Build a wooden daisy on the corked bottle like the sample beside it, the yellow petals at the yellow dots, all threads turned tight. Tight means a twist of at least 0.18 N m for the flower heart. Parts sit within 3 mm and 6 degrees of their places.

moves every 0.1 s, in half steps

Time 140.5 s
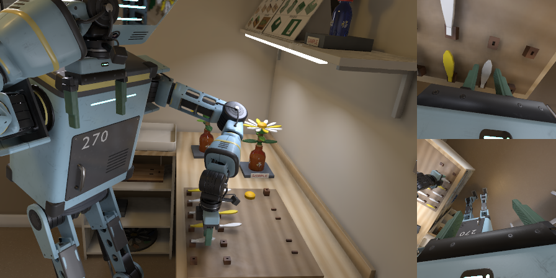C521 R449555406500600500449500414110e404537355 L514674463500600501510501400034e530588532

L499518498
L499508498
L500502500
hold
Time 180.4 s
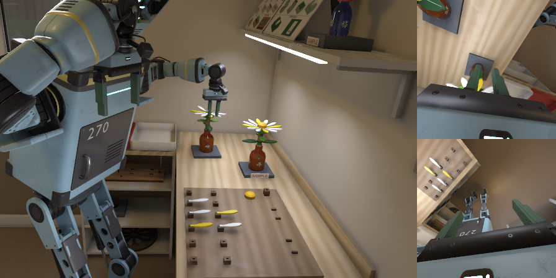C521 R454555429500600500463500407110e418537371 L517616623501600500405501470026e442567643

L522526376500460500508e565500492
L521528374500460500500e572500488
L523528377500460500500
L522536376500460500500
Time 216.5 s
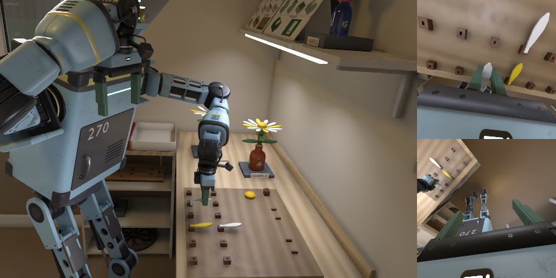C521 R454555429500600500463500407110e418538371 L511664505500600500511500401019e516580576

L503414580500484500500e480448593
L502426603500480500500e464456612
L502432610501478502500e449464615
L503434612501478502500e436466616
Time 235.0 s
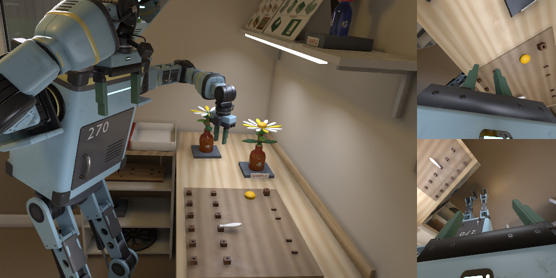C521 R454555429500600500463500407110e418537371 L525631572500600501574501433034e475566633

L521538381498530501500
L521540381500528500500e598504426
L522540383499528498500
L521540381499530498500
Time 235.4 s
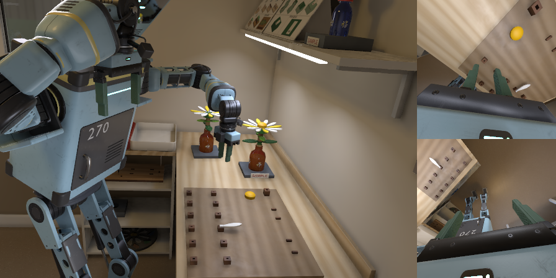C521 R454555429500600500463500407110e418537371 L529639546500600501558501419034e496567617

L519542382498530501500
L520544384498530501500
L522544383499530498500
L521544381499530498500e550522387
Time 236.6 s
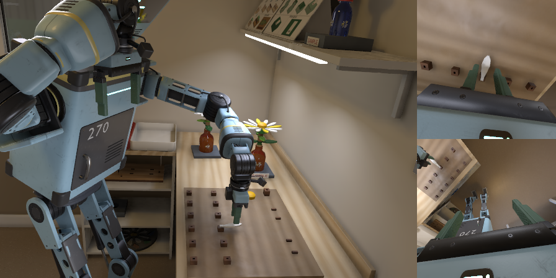C521 R454555429500600500463500407110e418537371 L538667485500600500510500400034e516585554

hold
L501502502
hold
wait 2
L501510502
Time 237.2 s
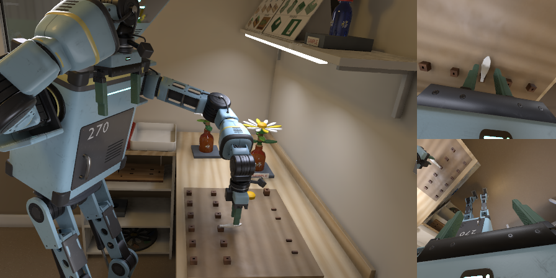C521 R454555429500600500463500407110e418537371 L539668485500600500510500400034e516585554

L501522502
L499534503
L499536503
L498528501
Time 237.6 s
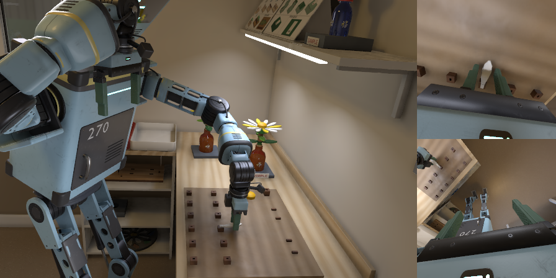C521 R454555429500600500463500407110e418537371 L539675486500600500510500400034e515589553

L500516500
L500508500
hold
hold
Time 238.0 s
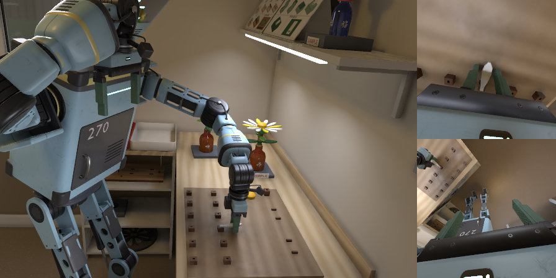C521 R454555429500600500463500407110e418537371 L539676486500600500510500400034e514590552

L500498500500502500475
hold
L502500499500500500500
hold
hold
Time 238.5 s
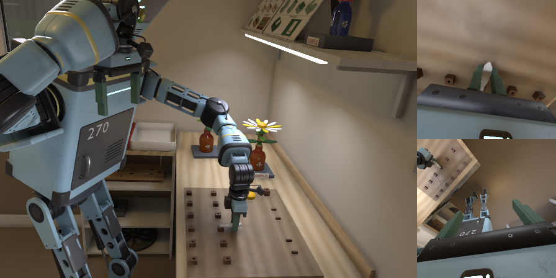C521 R454555429500600500463500407110e418537371 L539676486500600500509500400019e514590552

hold
L502484499
L500464500
L500440504500498500500e511460519
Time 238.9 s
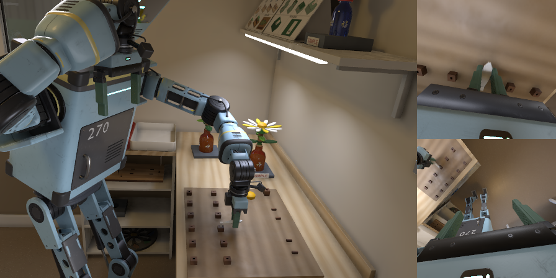C521 R454555429500600500463500407110e418537371 L539672486500600500509500400019e515589553

L497422515500492500500e514450531
L488418547500480500500e511450566
L478426578501466502500e505456595
L475432600501456502500e494458612
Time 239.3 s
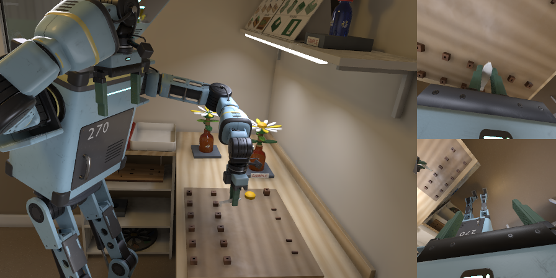C521 R454555429500600500463500407110e418537371 L536654497500600500527500404019e517578566

L472438611501450502500e482462620
L470440615500448500500e471466621
L469446613501450502500e461470616
L470448615501450502500e450472613
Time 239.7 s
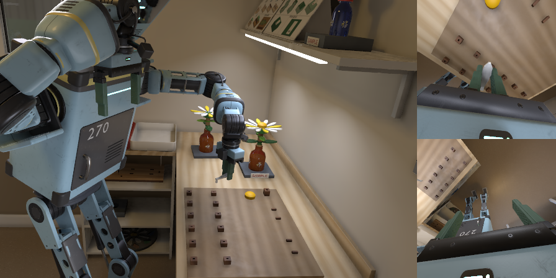C521 R454555429500600500463500407110e418538371 L530642522500600500560500420019e512571592

L470446615501448502500
L469450618501448502500
L470452615501450502500
L469454618503450501500
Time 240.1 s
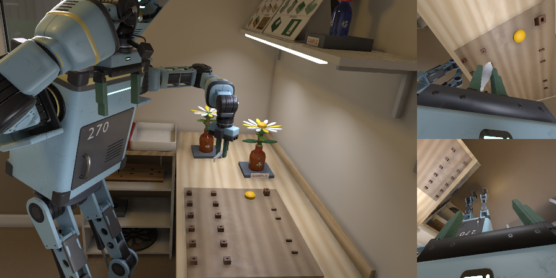C521 R454555429500600500463500407110e418537371 L524631547500600500585500448019e497566615

L469456618503448501500
L469458618502448499500
L469460618500450500500
L469464620501450502500
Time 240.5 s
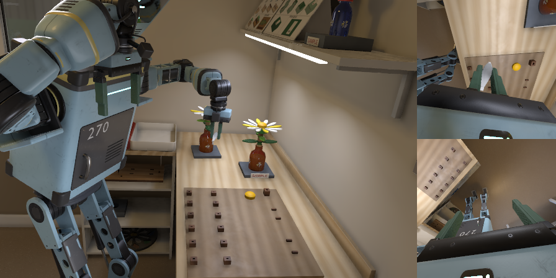C521 R454555429500600500463500407110e418537371 L518622573500600499599500484019e475565633

L469466620501448502500e387510548
L470468619503448501500e391518536
L469472620503450501500e394516525
L470474622503450501500e399510518
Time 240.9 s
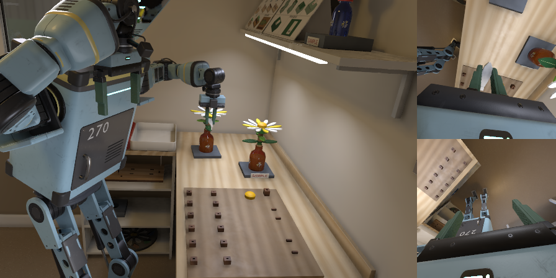C521 R454555429499600500463500407110e418537371 L512616599499600500598501522019e451568642

L468478623503448501500e408512510
L471476621502448499500
L470484622501450502500e431488501
L469488625501450502500e439482499
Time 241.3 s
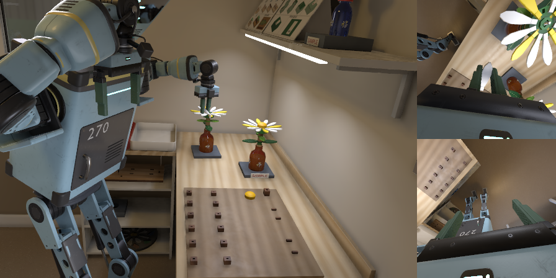C521 R454555429500600500463500407110e418538371 L505611626499600499582501557019e433568643

L471488624502450499500e447490496
L469494625502450499500e460488495
L470498622503450501500e470474497
L471500617503454501500
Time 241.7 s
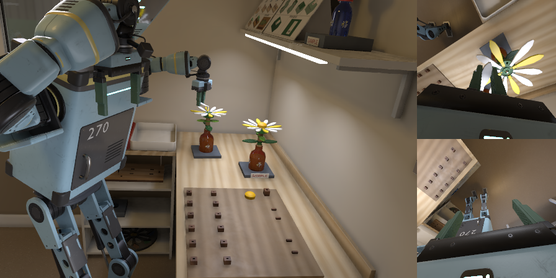C521 R454555429500600500463500407110e418537371 L499610652499600499556501583019e424565643

L473506604503460501500
L482522576503470501500
L491534545502482499500
L498532520502492499500
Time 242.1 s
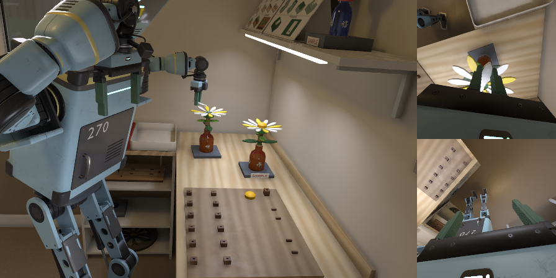C521 R454555429500600500463500407110e418537371 L495615667499600500538501592019e423564643

L500518504
L502506499
hold
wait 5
L500510500
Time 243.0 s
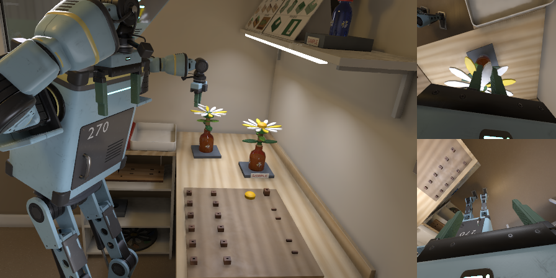C521 R454555429500600500463500407110e418537371 L496617667499600500538500592019e423564643

L497520499501502502500
L497526499
L498526501
L500522500
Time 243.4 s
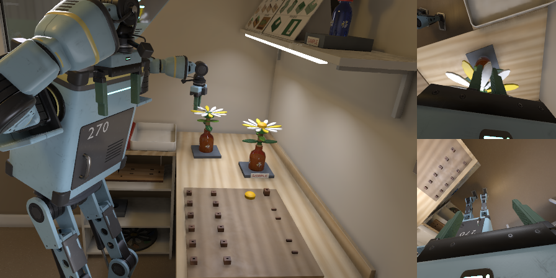C521 R454555429500600500463500407110e418537371 L495622667498600501539500592019e423565642

L500516500e503510501
L500510500
hold
L500500500
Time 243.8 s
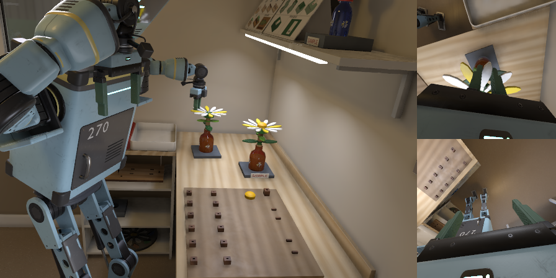C521 R454555429500600500463500407110e418537371 L495624667499600501539500592019e422566642

hold
L500500500498500501510
L500500500500500500507
L500500500500500500500
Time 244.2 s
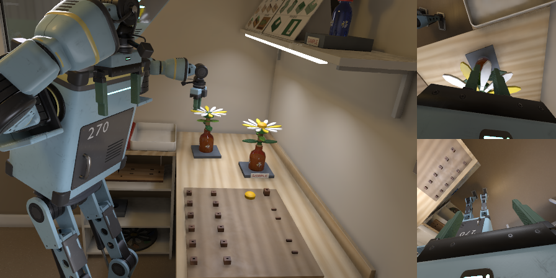C521 R454555429500600500463500407110e418537371 L495624667499600501539500592026e423566642

hold
L500496500
L502480499
L505462493500502500500
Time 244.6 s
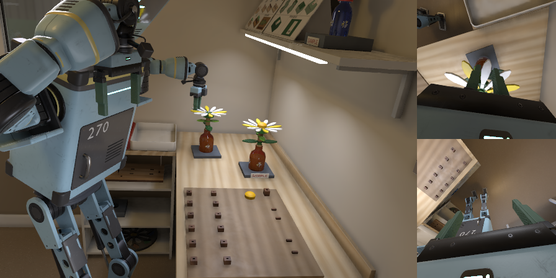C521 R454555429500600500463500407110e418537371 L495622667498600500539500592026e423565642

L516450472500510500500
L530450445500520500500
L548470416500530500500e527500503
L558494397498536501533e540506505
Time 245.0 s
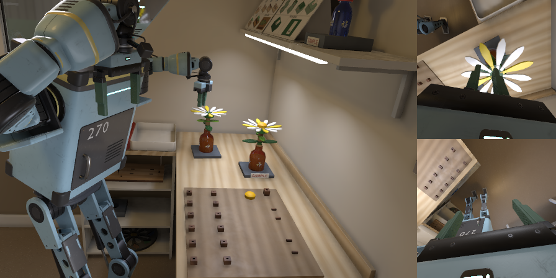C521 R454555429500600500463500407110e418537371 L503613653499600501554500584026e426564643

L563508386498540501500e551504505
L563514386497540499500e562502503
L563520386499540498500e572502500
L563520386499542498500e577502497
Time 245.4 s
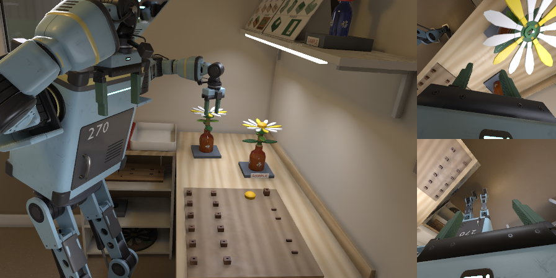C521 R454555429500600500463500407110e418537371 L515615631499600501574500567059e439564643

L562526387498542501500e584502493
L563532389498542501500e590502487
L560536393497542499500
L559540391497544499500
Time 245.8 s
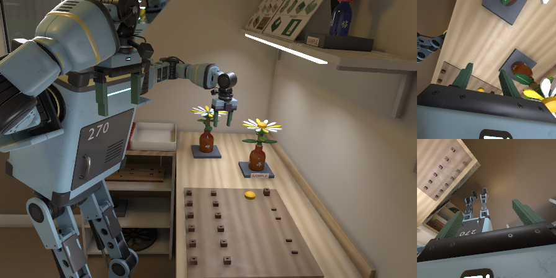C521 R454555429500600500463500407110e418538371 L529623604499600500593501537059e458565640

L560544393499544498500
L560550393499542498500
L558556397499542498500
L555562400500542500500
